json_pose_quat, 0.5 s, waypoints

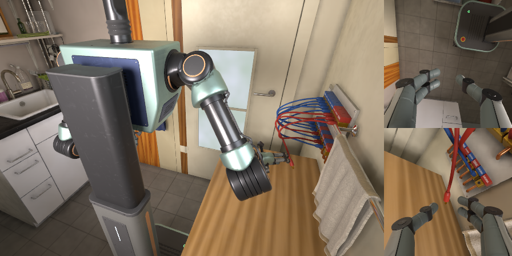R 349 -559 914, 59 -73 -35, -28 -59 75, 36, tips 0 -27 146, 12 26 147, -12 26 147. L 278 257 836, 0 0 -100, -99 -10 0, 29, tips 0 24 146, 12 -23 147, -12 -23 146. Base. Camera -465 -422 1523, 80 31 -51, 35 -94 -2
{"right": {"position": [0.349, -0.559, 0.914], "rotation": [0.451, 0.822, 0.019, 0.348], "gripper": 0.036, "thumb": [0.000, -0.027, 0.146], "index": [0.012, 0.026, 0.147], "middle": [-0.012, 0.026, 0.147]}, "left": {"position": [0.278, 0.257, 0.836], "rotation": [0.000, 0.742, -0.670, 0.000], "gripper": 0.029, "thumb": [0.000, 0.024, 0.146], "index": [0.012, -0.023, 0.147], "middle": [-0.012, -0.023, 0.146]}, "base": [0.000, 0.000, 0.000]}

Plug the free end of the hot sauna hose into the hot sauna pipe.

{"right": {"position": [0.352, -0.557, 0.915], "rotation": [0.405, 0.820, -0.088, 0.394], "thumb": [0.000, -0.028, 0.146], "index": [0.012, 0.027, 0.147]}, "left": {"position": [0.278, 0.258, 0.836], "thumb": [0.000, 0.023, 0.146]}}
